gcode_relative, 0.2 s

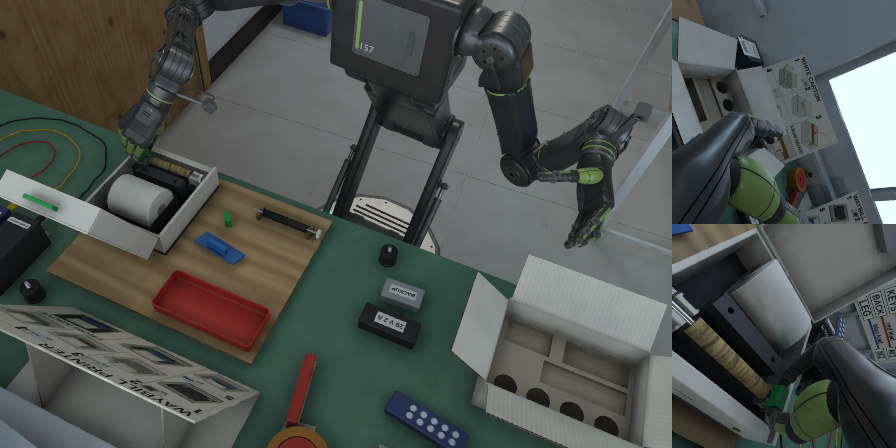R 475 -403 93, 1 -37 -93, 100 9 -2, 14, tips 15 25 125, 15 65 126, 7 44 74, -10 40 66, -21 39 59. L 351 447 311, 83 -55 1, -52 -78 35, 96, tips 15 12 123, 21 -106 124, 4 -106 125, -13 -107 122, -28 -104 102. Base. Camera 1064 369 1004, -55 -26 -79, -49 87 5

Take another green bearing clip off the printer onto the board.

T1 G91 G1 X0.0 Y0.0 Z0.0 A0.0 B0.0 C0.0 S0.0
T1 M100 (thumb) 1.8 19.1 -5.0
T1 M100 (index) 1.9 -13.5 -5.5
T1 M100 (middle) 0.1 -0.1 -3.2
T1 M100 (ring) 0.0 0.1 -3.0
T1 M100 (little) 0.8 0.1 -1.7
T2 G91 G1 X0.3 Y0.0 Z-0.1
